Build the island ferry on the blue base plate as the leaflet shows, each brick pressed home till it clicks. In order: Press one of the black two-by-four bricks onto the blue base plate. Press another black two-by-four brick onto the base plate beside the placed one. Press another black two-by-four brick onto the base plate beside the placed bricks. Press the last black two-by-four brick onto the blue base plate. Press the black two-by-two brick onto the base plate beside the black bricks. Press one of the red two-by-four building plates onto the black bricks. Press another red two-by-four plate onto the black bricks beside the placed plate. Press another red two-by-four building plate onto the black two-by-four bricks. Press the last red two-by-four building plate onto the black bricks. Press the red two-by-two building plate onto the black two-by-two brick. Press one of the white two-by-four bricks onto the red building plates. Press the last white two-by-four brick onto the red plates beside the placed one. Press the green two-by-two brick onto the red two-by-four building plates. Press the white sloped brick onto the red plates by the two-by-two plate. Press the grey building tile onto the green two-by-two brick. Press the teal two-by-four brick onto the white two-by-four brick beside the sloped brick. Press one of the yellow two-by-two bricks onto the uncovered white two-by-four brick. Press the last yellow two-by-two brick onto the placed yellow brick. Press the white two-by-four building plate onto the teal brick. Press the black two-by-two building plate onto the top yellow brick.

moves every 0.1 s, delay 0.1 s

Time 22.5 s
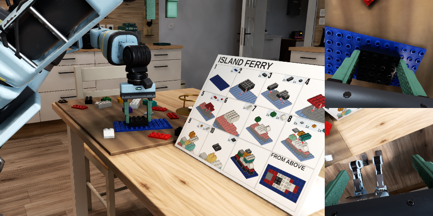C514 R500494415500600501536500407110e493476347 L479576503501600500403501477062e427506558

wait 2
L499501502
L499502503
L499506502
L499511502e500503501
L498515502e502503499
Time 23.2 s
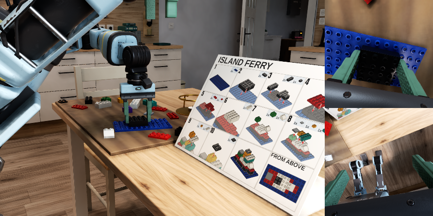C514 R500494414501600501536500407110e493476347 L479577503501600500403501477062e426506558

L498519502
L497518502
hold
hold
L498509502
L499503501500501502514
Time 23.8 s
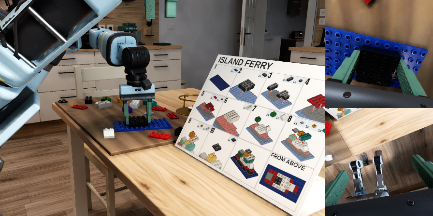C514 R500494414501600501536501407110e493476347 L479578503502600500403502477062e426506558

L499501501
hold
hold
L499497500
L498487503500498500500
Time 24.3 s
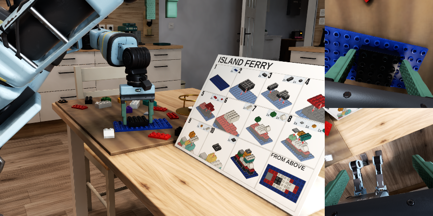C514 R500494415500600501536500407110e493476347 L479578503500600500403500477076e426506558

L494477509500494500500
L483477525500489500500e470491516
L472482541500484500500e453495524
L466489550500479500500e443501526
L463494553500475500500e438510524
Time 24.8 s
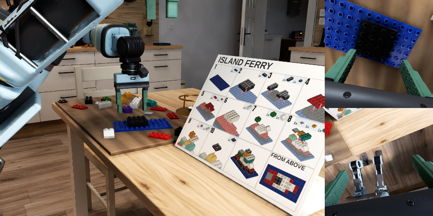C514 R500494415500600501536501407110e493476347 L470568516501600500409501459076e407503567

L463497554500474500500e437515519
L463498555500474501500e439523514
L463499555500473501500
L463501555500473501500
L463501555500474500500
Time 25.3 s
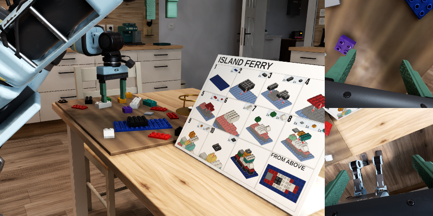C514 R500494415500600501536500407110e493476347 L449566545501600500439500421076e373514572

L463501555500474500500
L463501556501473501500
L463502555501473501500
L463503556500473501500
L465504554500475500500
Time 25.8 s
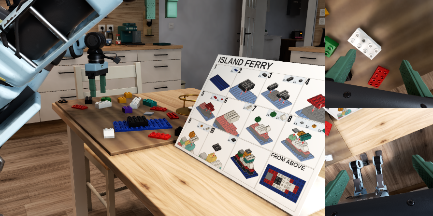C514 R500494415500600501536501407110e493476347 L429567573501600500484500401076e350524567

L469506547500477500500
L475508538501481501500
L484511525501486501500e493505496
L491512514501491500500e497506498
L497508506
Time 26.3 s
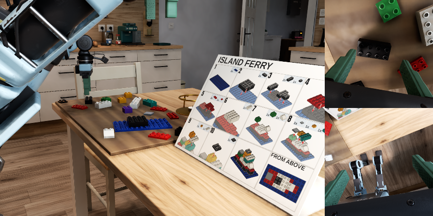C514 R500494415500600501536500407110e493476347 L415571593501600500519500402076e343527564

L499503502500499500500
hold
hold
L504505500
L507510500500501501500
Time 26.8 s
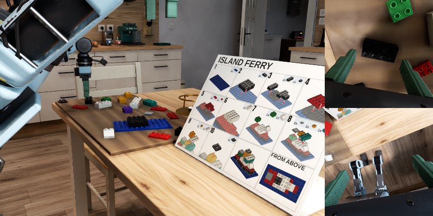C514 R500494415500600501536500407110e493476347 L414573594501600500521500402076e343527564

L505514500
L502515500
L500510501
hold
hold
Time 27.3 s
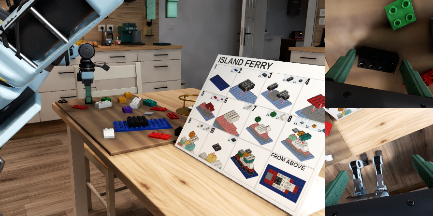C514 R500494415500600501536500407110e493476347 L416579594500600500520500402076e345527564

hold
L500500500500500500475
hold
hold
hold
L500494498
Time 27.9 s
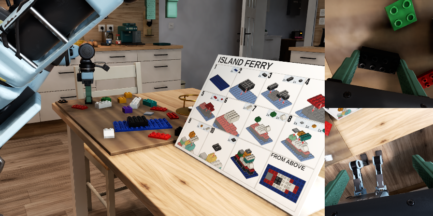C514 R500494415500600501536500407110e493476347 L416579594500600500520500402062e345527564

L502482495
L508476484
L517477468
L523483455500499500500
L527488448
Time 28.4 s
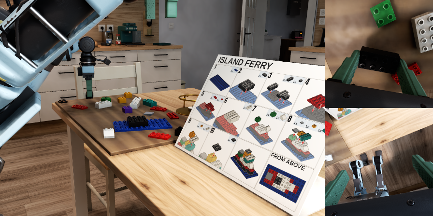C514 R500494415500600501536500407110e493476347 L421570585500600501520500402062e348525566

L528492446
L528495445
L528497445
L529497445500499500500e539486509
Re499498499 L529497445e545482507
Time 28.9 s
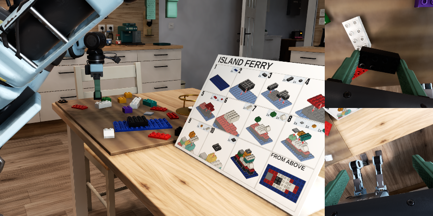C514 R500494415500600501536500407110e493476347 L437566556500600501521501402062e364519571

L529498444e550480504
L528498445e554481500
L528499445499499500500e557482496
L529500445e560483491
L529501445e560483486
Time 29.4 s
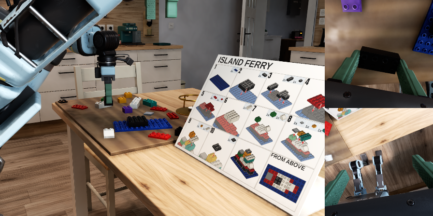C514 R500494415500600501536500407110e492476347 L453565527500600501523501403062e393509571

L527502449
L523504457
L517507469
L510512482500499499500
L505511492
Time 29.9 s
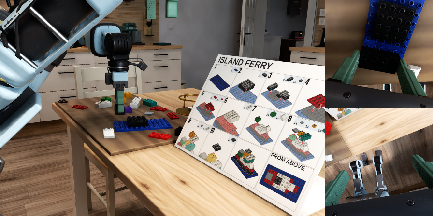C514 R500494415500600501536500407110e492476347 L465568504500600501523501403062e416506563

hold
hold
hold
L500506501499500500500
L500512502
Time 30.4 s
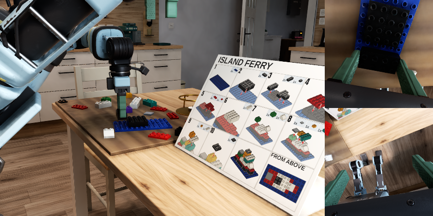C514 R500494415500600501536500407110e492476347 L466570503501600501524500403062e417507563

L501514502
L503511501
L503508501
L501506500
L500504500
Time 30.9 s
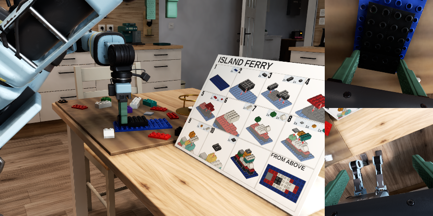C514 R500494415500600501536500407110e492476347 L467576504500600500524500403062e418510564

hold
hold
L501501500
L503502501
L502506501
L500510501e501500500
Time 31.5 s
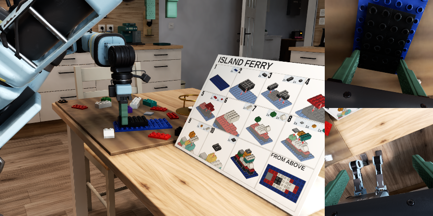C514 R500494415500600501536500407110e492476347 L467577504500600500523500403062e418510564

L499515501500500500500e501503500
L499518502
L499517502
hold
hold
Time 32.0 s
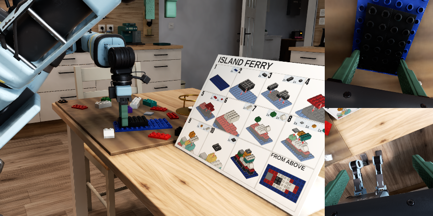C514 R499494414501600501536501407110e492476347 L467578504501600500523500403063e418510564

L499508501
L500502501500500501513
L500500500
hold
hold
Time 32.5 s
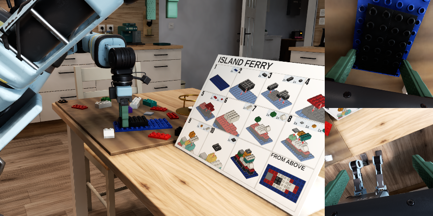C514 R500494415500600501536500407110e492476348 L467578504500600500523500403076e418510563

L500498500
L501491501
L504483500500501500500
L518481499500505499503
L535483497500510497500e518490487
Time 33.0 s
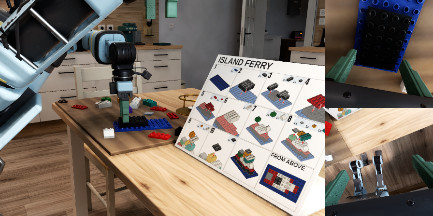C514 R500494415501600501536500407110e492476348 L470572504501600500521500402078e419508563

L552488496500515496500e527494482
L562493495501519494500e532499478
L567496495500521493500e533504476
L567497495499521493500e533505474
L568498494499521493500e532508471
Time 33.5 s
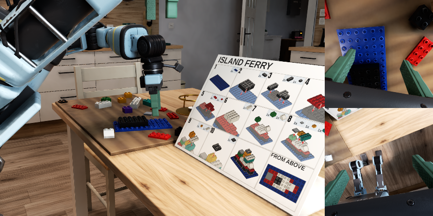C514 R500494415500600501536500407110e493476347 L502568502510599498487499401079e436507551

L566499494499521493500e530510470
L558502494498518493500e527511471
L547506496498515494500
L530510497499511496500
L516513499500507497500
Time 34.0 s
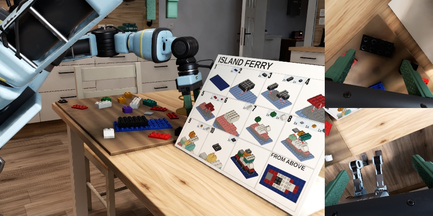C514 R500494415500600501536500407110e492476347 L530570500517598491457499410079e449513537

L506510500500503498500
L502504500
hold
hold
L499507500
L499513500
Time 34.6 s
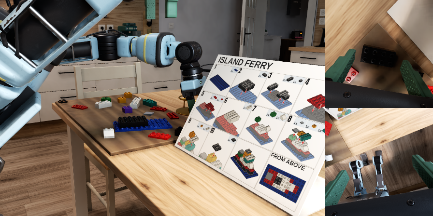C514 R500494415500600501536500407110e492476347 L531572500519598490455500411079e450515537

L500517500
L500516500
L500510500
L500503500
hold
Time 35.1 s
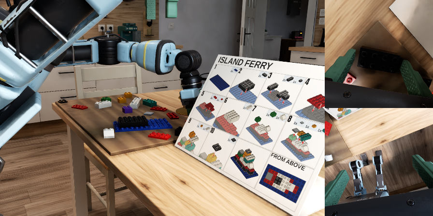C514 R500494415500600501536500407110e492476347 L531579500519598490455500411079e450519537

hold
L500500500500500500473
hold
hold
hold
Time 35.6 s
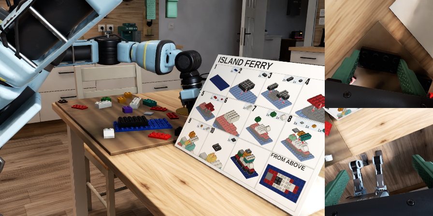C514 R500494415500600501536500407110e492476347 L531579500519598490455500411063e450519537

hold
hold
L495495501500498500500
L487487503500496500500
L473481508500490500500e483482522
L458481511500483501500
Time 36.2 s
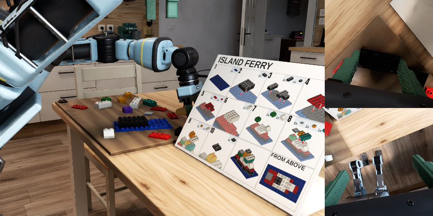C514 R500494415500600501536501407110e492476347 L525575502520598492462500408062e446515542

L447482514500476501500
L441484515500471501500
L443486515500470501500e463483528
L451491513500473501500
L464500509500479501500
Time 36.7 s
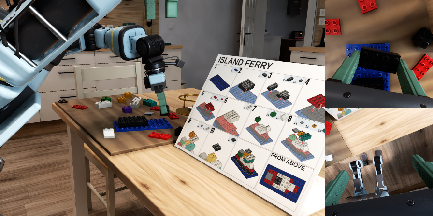C514 R500494415500600501536500407110e492476347 L497567508522598502509500400062e427506558

L479509506500486501500
L491511503500492501500
hold
L500502500500499500500
hold
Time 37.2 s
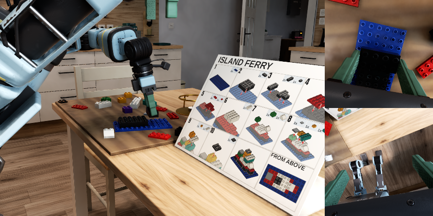C514 R500494415500600501536500407110e492476347 L491570510520598505524500403062e424507560

L500500500
L500503500
L500510500
L499514500
L498513500
L498510500
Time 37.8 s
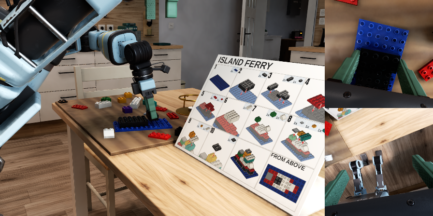C514 R500494415500600501536500407110e492476347 L491574510520598505524500403062e424510560

L498508500
L499505500
hold
hold
L499501500
L498502500500499500500
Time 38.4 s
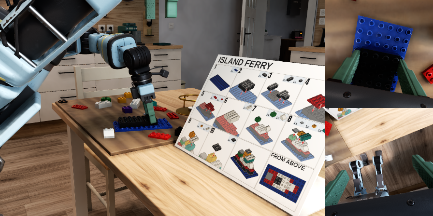C514 R500494415500600501536500407110e492476347 L490577510520598505524500403062e424511561

L498505500
L499510501
L499515501e502502499
L498519502e502504499
L498517502e501505500
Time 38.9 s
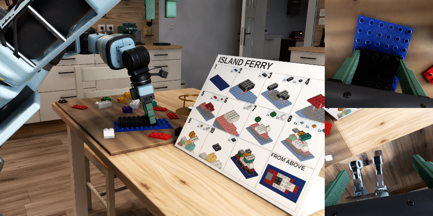C514 R500494415501600501536500407110e492475347 L490578510522597505524500403062e423511561

Re501503501 Le502508500
hold
hold
L498510501
L498504500500500503514
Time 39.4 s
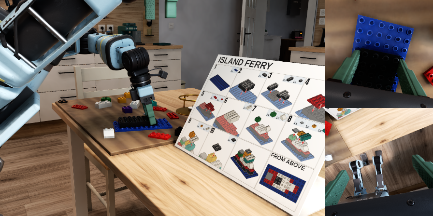C514 R500494414501600501536501407110e493476347 L490578510523597505524500403062e423511561

L498502500
hold
hold
L500498500
L500488502500502500500
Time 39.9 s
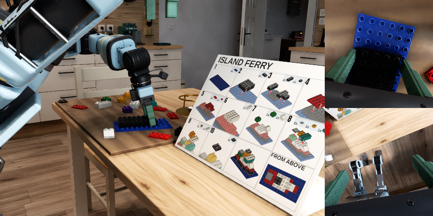C514 R500494415500600501536500407110e493476347 L489578510520598505524500403076e424511561

L502478500500506500470
L516478487500513501500
L532483471500520502500e531492476
L540490460500526503500e541494466
L542494457500529503500e542498461
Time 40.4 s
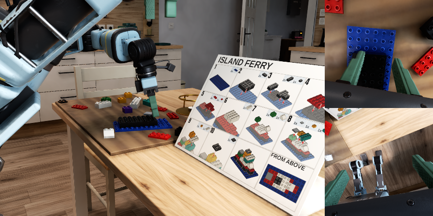C514 R500494415500600501536500407110e493476347 L499569502519598501501500400046e434507553

L536501462500527503500
L528506469501523502500
L519510479501517501500
L512511487500510500500
L505508495500504500500
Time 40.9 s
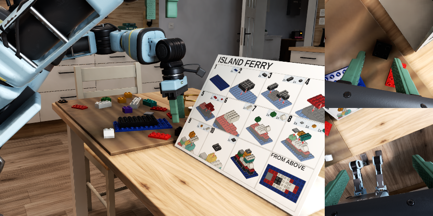C514 R500494415500600501536500407110e493476347 L514571486513599495461500408046e448511538

hold
hold
hold
hold
L500506500499502500500
L500512500499504499500
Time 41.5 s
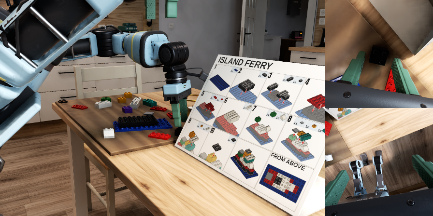C514 R500494415500600501536500407110e493476347 L515573485513599495458500409046e449512538

L500516500500503500500
L500515500
L500510500
L500504500
hold
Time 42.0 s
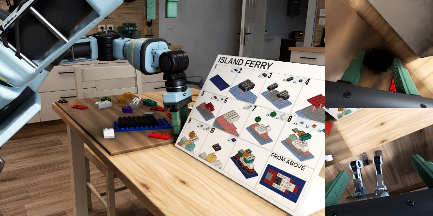C514 R500494415500600501536500407110e493476347 L515579485512599494455500411046e449515538

hold
L500500500500500500473
hold
hold
hold
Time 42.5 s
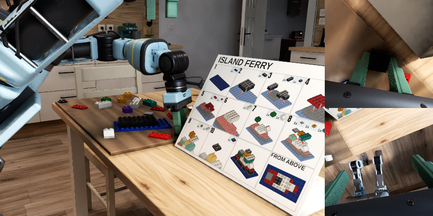C514 R500494415500600501536500407110e493476347 L515579485512599494455500411031e449515538

L499496503500499500500
L496488508500496500500
L490482517500490499500e487485515
L483480528500484500500e480484523
L479481537500477500500e474486528
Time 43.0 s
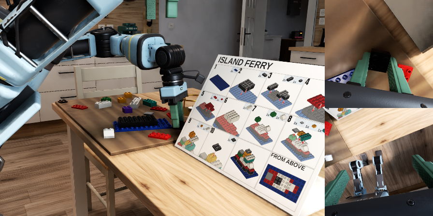C514 R500494415501600501536501407110e493476347 L511573492514599496468500405030e444510544

L476483541500471501500e471488529
L477484539500470500500e471488525
L479492534500473501500e475495521
L486500525500479501500e482497514
L493508513500486500500
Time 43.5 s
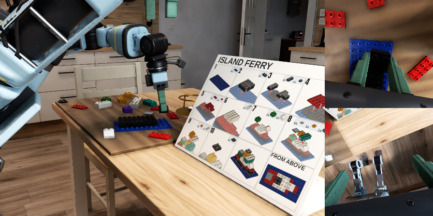C514 R500494415500600501536500407110e493476347 L500567511514599502517500401030e430506556

L498510504500492500500
L500506501
hold
L500500500
hold
L500503500
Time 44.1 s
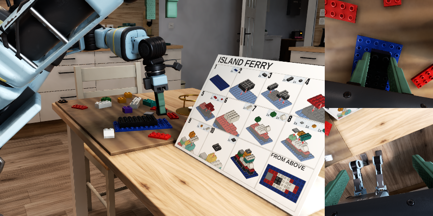C514 R500494415500600501536500407110e493476347 L499570512514599503523500403030e429507556

L500510501
L498514500500500501500
L497513499
L498510499
L499508500
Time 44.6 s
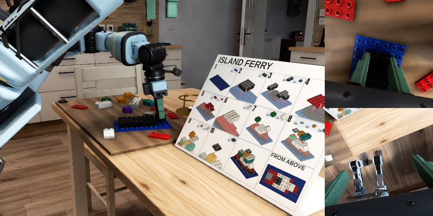C514 R500494415500600501536500407110e493476347 L498576512513599503523500403030e430510557

L499506500
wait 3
L500501500
L499501500
L498502500
L498505500
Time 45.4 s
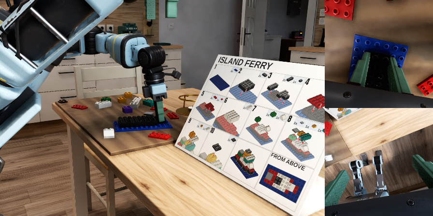C514 R500494415500600501536500407110e493476347 L498577512514599503523500403030e429511557

L499509501
L499513501
L499515501
L498515501
hold
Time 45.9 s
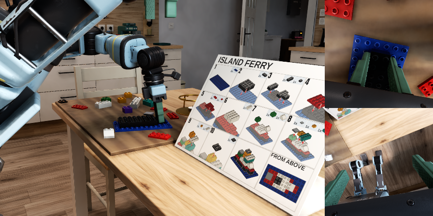C514 R500494414501600501536500407110e493476347 L498578512515599503523500403030e429512557

hold
L499509501
L499504500500500501514
L499503500
L499502500500500501500
hold
